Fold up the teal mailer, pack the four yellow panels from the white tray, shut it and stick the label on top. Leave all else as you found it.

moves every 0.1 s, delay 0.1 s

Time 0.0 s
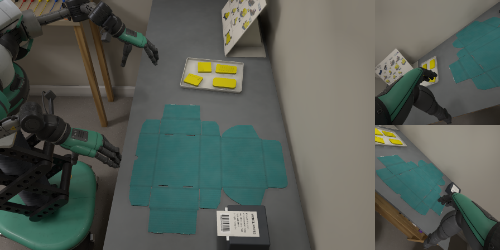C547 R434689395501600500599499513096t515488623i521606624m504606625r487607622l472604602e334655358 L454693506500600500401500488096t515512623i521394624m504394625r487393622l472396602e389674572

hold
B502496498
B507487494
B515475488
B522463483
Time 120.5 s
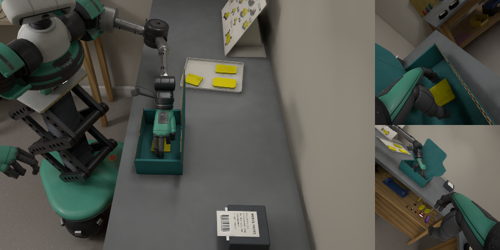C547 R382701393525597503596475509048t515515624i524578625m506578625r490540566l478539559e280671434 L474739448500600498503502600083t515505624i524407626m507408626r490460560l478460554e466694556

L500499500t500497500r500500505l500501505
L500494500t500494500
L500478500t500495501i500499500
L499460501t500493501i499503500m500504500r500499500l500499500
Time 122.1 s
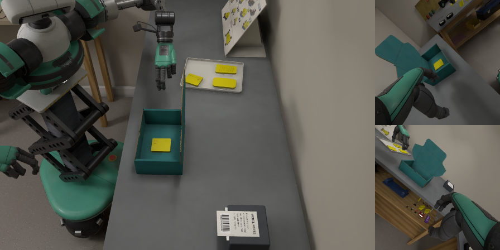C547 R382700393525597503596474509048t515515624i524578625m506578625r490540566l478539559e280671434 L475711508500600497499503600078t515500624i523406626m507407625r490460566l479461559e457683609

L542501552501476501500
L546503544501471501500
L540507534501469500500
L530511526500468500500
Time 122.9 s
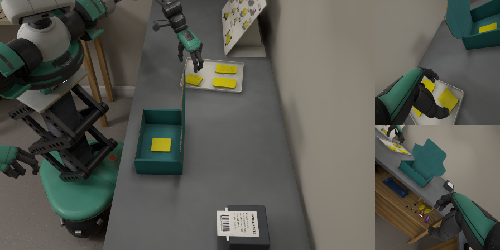C547 R382701393525597503596474509048t515515624i524578625m506578625r490540566l478539559e280671434 L500718537501600499426502568078t515500624i523406626m507407625r490460566l479461559e440679628

L509527507500477499500
L505528504500487499500
L502519501
hold
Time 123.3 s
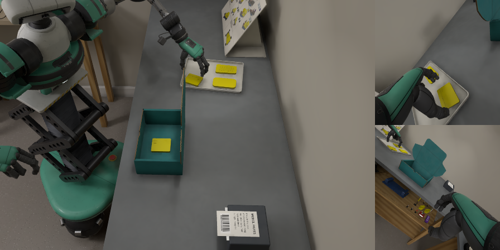C547 R382701393525597503596475509048t515515624i524578625m506578625r490540566l478539559e280671434 L503728540502600499411502545078t515500624i523406626m507407625r490460566l479461559e441681627

hold
hold
hold
L505500497499500498500
L511501494497500495500
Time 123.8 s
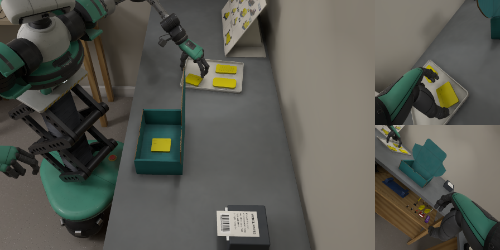C547 R382701393525597503596475509048t515515624i524578625m506578625r490540566l478539559e280671434 L504730540502600499411503545078t515500624i523406626m507407625r490460566l479461559e441681627

L516502492496500492500
L518504492495500491500
L517507492495500491500
L514511493496500493500
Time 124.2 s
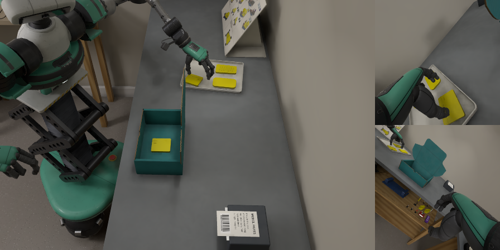C547 R382701393525597503596475509048t515515624i524578625m506578625r490540566l478539559e280671434 L511731536513599493411515544078t515500624i523406626m507407625r490460566l479461559e442682626

L508513496498500495500
L503511499
L500507500
hold
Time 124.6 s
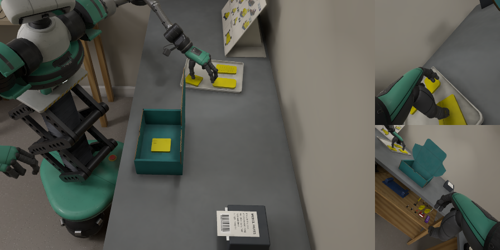C547 R382700393525597503596474509048t515515624i524578625m506578625r490540566l478539559e280671434 L514734535519598491413521544079t515500624i523406626m507407625r490460566l479461559e443684625

hold
hold
L504505498t500501501
L508505495
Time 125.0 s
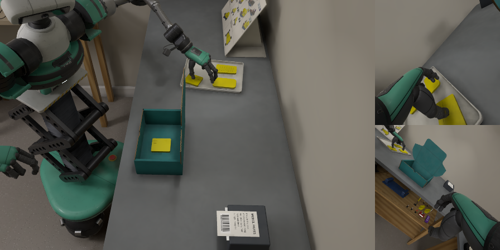C547 R382701393525597503596474509048t515515624i524578625m506578625r490540566l478539559e280671434 L514735535518598491412520544078t515500624i523406626m507407625r490460566l479461559e443684625

L510505493t501499501
L511504493e507500494
L507499496t502493501e505498495
L502494500500499500500t502492501
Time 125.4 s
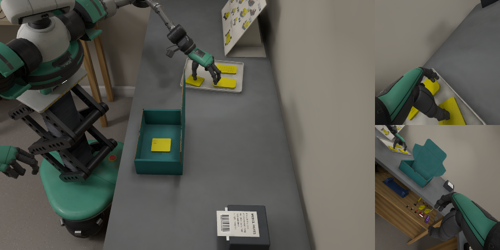C547 R382701393525597503596474509048t515515624i524578625m506578625r490540566l478539559e280671434 L517735532518598491412520544084t514505624i523406626m507407625r490460566l479461559e446685622

L491491505502500504500t501493501
L482489510504500508500t500499500
L477490512505500510500t500502500
L477492511506500511500
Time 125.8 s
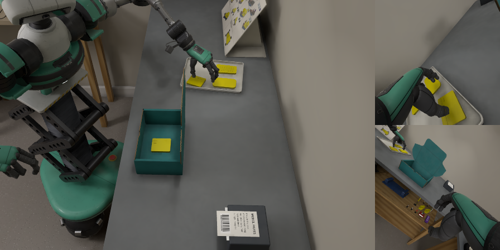C547 R382700393525597503596474509048t515515624i524578625m506578625r490540566l478539559e280671434 L513731535510599495411512544076t516498625i523406626m507407625r490460566l479461559e446683623

L485494507
L494498503502501503500
hold
L500500500500500501500
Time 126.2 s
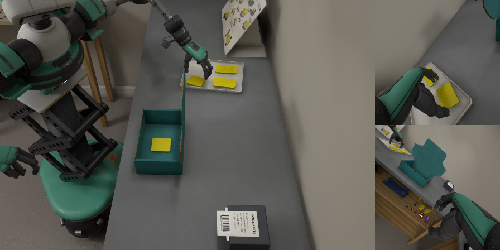C547 R382701393525597503596475509048t515515624i524578625m506578625r490540566l478539559e280671434 L507730537503600499411503545078t515500625i523406626m507407625r490460566l479461559e444682624

hold
hold
L500504500i500501500
L499509500t500498500m500502500
L499513501t500500499m500500501
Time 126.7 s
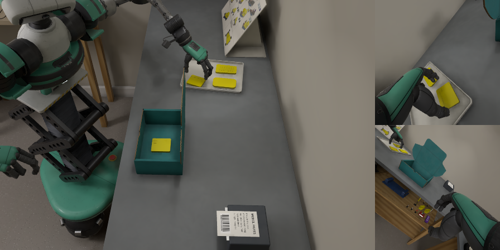C547 R382701393525597503596475509048t515515624i524578625m506578625r490540566l478539559e280671434 L507730537502600499411502545078t515500625i523406626m507407625r490460566l479461559e444682624

L499514501t500499500i500501500m500502500
L499515501t500501500i501500500m500499500
L499515500
L500512500
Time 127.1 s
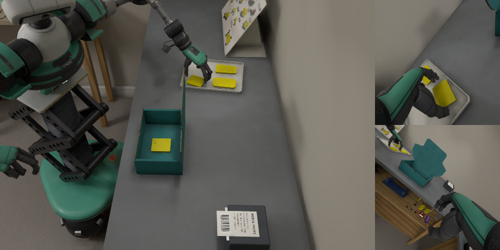C547 R382701393525597503596475509048t515515624i524578625m506578625r490540566l478539559e280671434 L507736538502600499411502545077t515499625i524407626m507408625r490460566l479461559e444683624

L500509500
Li499500500
L499504500
Lt500499500
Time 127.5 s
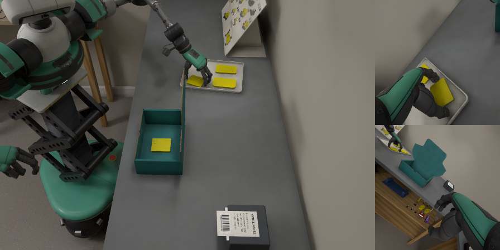C547 R382701393525597503596474509048t515515624i524578625m506578625r490540566l478539559e280671434 L507739537502600499411502545078t515500625i524407626m507407625r490460566l479461559e444684624

hold
Lt500498500i500502500m500503500
Lt500493500i500508500m500509500
L500504501t501488500i500511500m500512500
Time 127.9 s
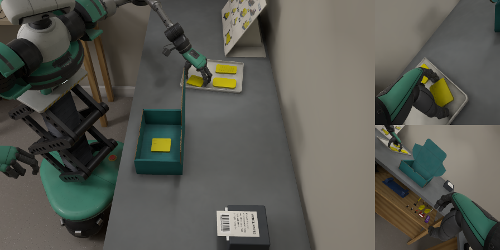C547 R382701393525597503596474509048t515515624i524578625m506578625r490540566l478539559e280671434 L507739537501600500411501545077t514500624i523408626m507408625r490460566l479461559e444684624

Li500511500m500511500
Lt501487500i500504500m500505500
Lt500496500m500501500
Lt500489501i500504500m499504500r500500498l500499499
Lt501482500i500508499m499508499r500500497l500500497
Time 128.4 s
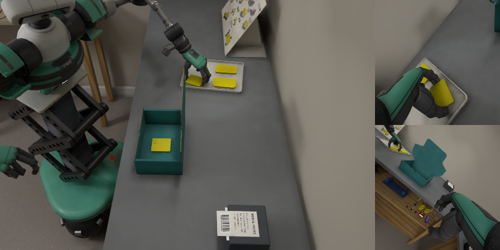C547 R382701393525597503596474509048t515515624i524578625m506578625r490540566l478539559e280671434 L506739537501600500411501545065t515497624i524417626m507417625r490460566l479461559e444684624

Lt501478499i499509499m500509498
Lt501478499i499509499m500509498r500500497l501500497
Lt501477499r500500497
Ll501499498
Lr500500497l500500498
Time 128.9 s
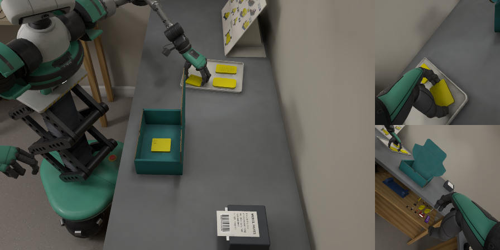C547 R382701393525597503596474509048t515515624i524578625m506578625r490540566l478539559e280671434 L506739537501600500411501545063t515497624i523418625m506419625r490460561l479461555e444684624

L500501500
L500484500r500499497l500500498
L499465499499503499500
L493453496499514499500
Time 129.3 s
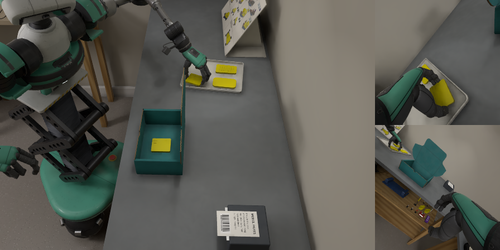C547 R383701393525597503596475509048t515515624i524578625m506578625r490540566l478539559e280671434 L507735537501600499411501545063t515496624i523418625m506418625r490459558l479461553e444683624

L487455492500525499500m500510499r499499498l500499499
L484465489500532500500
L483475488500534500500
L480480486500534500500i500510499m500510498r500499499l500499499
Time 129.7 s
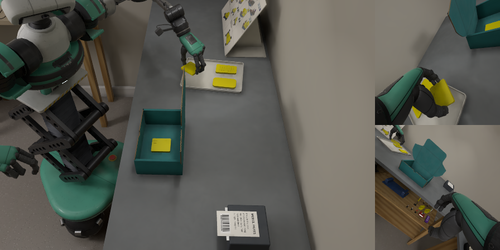C547 R382700393525597503596474509048t515515624i524578625m506578625r490540566l478539559e280671434 L501719534501600499432502573063t515496624i523418625m507418626r490458557l479460552e443680625

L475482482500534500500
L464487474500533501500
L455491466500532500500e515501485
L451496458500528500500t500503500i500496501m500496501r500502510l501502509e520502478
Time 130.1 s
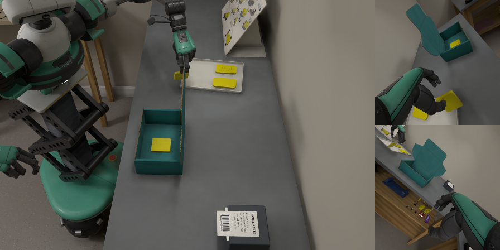C547 R382700393525597503596475509048t515515624i524578625m506578625r490540566l478539559e280671434 L489712525501600498473502596037t515478624i523426624m507426624r490458556l478459551e446681623

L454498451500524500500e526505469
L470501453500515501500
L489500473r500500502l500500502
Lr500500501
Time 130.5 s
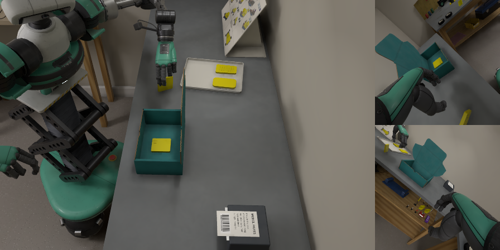C547 R382701393525597503596475509048t515515624i524578625m506578625r490540566l478539559e280671434 L474712506500600498501502600048t515484624i524421626m507421625r490460566l479461560e455682611

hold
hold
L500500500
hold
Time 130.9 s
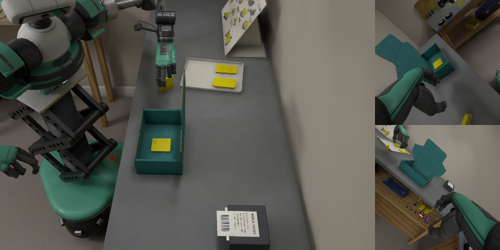C547 R382700393525597503596474509048t515515624i524578625m506578625r490540566l478539559e280671434 L474712506500600498501502600049t515485624i524421626m507421625r490460566l479461560e457683610

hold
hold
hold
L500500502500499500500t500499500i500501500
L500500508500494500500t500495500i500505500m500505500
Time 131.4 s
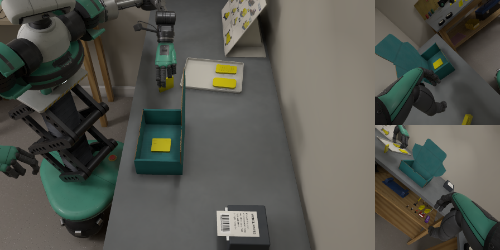C547 R382701393525597503596475509048t515515624i524578625m506578625r490540566l478539559e280671434 L474712506500600498501502600049t515485624i524421626m507421625r490460566l479461560e457683610

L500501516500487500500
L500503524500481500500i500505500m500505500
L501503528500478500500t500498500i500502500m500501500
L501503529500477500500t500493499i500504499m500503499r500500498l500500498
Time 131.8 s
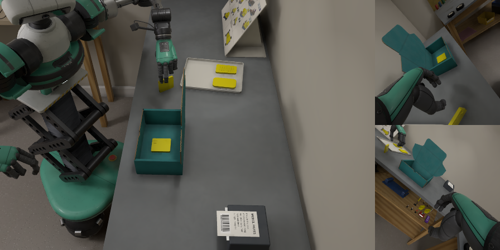C547 R382701393525597503596475509048t515515624i524578625m506578625r490540566l478539559e280671434 L474713513500600498481502598039t515480624i524426626m507426625r490460566l479461560e452682616

L501504528500477500500t499500500i500501500m500501500r500500499l501500500
L501511526500478500500t500501500r500500501l500500501
L500518523500481500500r500500501l500500501
L500521515500489500500t500501500i500499500
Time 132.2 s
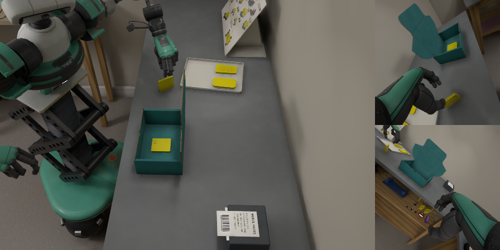C547 R382701393525597503596474509048t515515624i524578625m506578625r490540566l478539559e280671434 L475716524501600498451502587037t515479624i524428626m507427625r490460566l479461560e441679627

L500520506
L500513500
L500505499
hold
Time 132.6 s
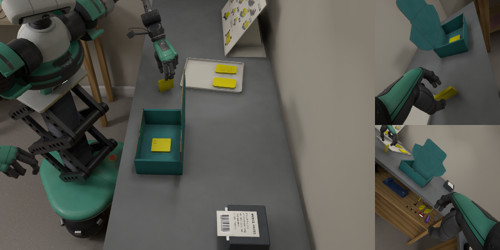C547 R382701393525597503596475509048t515515624i524578625m506578625r490540566l478539559e280671434 L475723527501600498445502584038t515480624i524427625m507427625r490460566l479461560e437678630

hold
L500504500t500495500i500505500m500505500
L500509500
L500514499i500505500m500505500
L500515499500499500500t500496500i500503500m500503500
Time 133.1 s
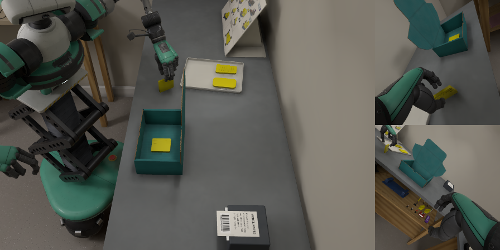C547 R382701393525597503596475509048t515515624i524578625m506578625r490540566l478539559e280671434 L475725527501600498446502584030t515476624i524431626m507431625r490460566l479461560e437679630

L499513500
L499510500t500500501
Lt500498500i500502500m500502500
Lt500499500i500501500m499500500
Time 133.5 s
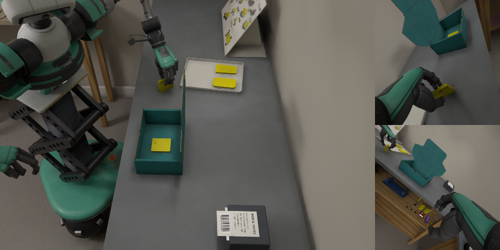C547 R382701393525597503596475509048t515515624i524578625m506578625r490540566l478539559e280671434 L474730527501600498445502583025t515474625i524433626m507434625r490460566l479461560e437679630

Lt500499500
Lm500499500
Lt500497500i500503500m500503500
Lt500494500i500505500m500505500
Li500506500
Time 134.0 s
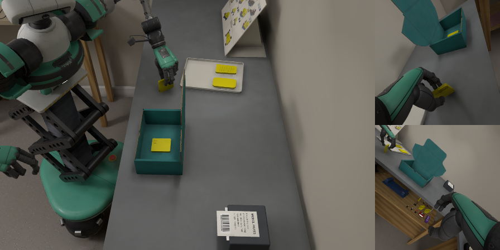C547 R382701393525597503596475509048t515515624i524578625m506578625r490540566l478539559e280671434 L474730527501600498445502583023t515472625i524435626m506434625r490460566l479461560e437679630

L500500500t500495500i500506500m500505500
Lt500495500i500506500m500505500
Lt500495500i500506500
Lt500495500i500506500m500505500
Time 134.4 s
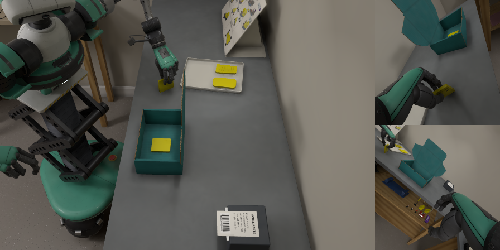C547 R382701393525597503596475509048t515515624i524578625m506578625r490540566l478539559e280671434 L474730527501600498445502583008t515465625i524443626m506441625r490460566l479461560e437679630

Lt500500499i500501499m500505500
Lt500495498i499504498m500501499
Lt501487496i498506498m500503498r500500498l500500498
Lt502480493i498509497m500505496r500500497l501500497
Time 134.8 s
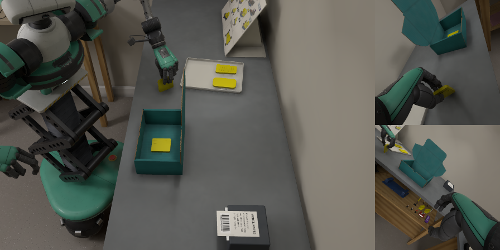C547 R382701393525597503596475509048t515515624i524578625m506578625r490540566l478539559e280671434 L474730527501600498445502583007t515466625i524444626m506444626r490460566l479461560e437679630

Lt502480493m500507496
Li498510496m499508496r500500497l501499497
Lt502482494r500500497
Ll500500498
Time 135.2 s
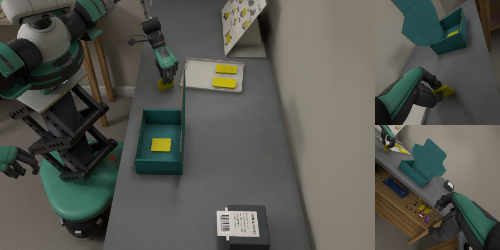C547 R382701393525597503596475509048t515515624i524578625m506578625r490540566l478539559e280671434 L474730527501600498445502583004t515463624i524445626m506443625r490460562l479460556e437679630

Lr500500497l500500498
hold
L500497500r500499497l500499498
L500483500
L500467499500501500500
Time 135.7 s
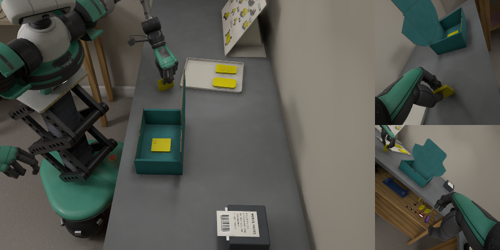C547 R382701393525597503596475509048t515515624i524578625m506578625r490540566l478539559e280671434 L474730527501600498445502583004t515463625i524445626m505443625r490460559l479460554e437679630

L499456491499505500500t503482493r500499498l500499498
L498453481497511500500
L498462467495518499500
L498474457494523499500i498510496r499499499e531506472
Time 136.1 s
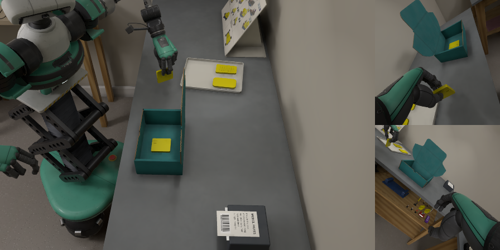C547 R382700393525597503596474509048t515515624i524578625m506578625r490540566l478539559e280671434 L474714523501600496451504587004t515463624i524445626m505443625r490459557l478459551e441679627

L497483450493525499500e533506465
L498485447492523499500e532506460
L498490445491517499500
L498495444491511499500
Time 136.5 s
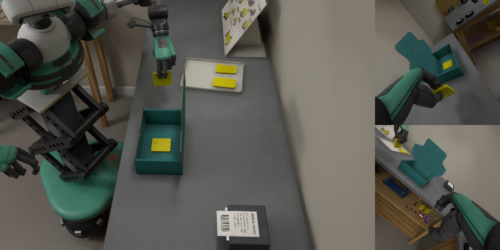C547 R383700393525597503596475509048t515515624i524578625m506578625r490540566l478539559e280671434 L474705503500599487482513597004t515463624i524445626m505443625r490458556l478458551e454681613

L499499443491505499500
L500502442491501500500
L500504442491500500500e514508458
L500504443491499500500e511507458
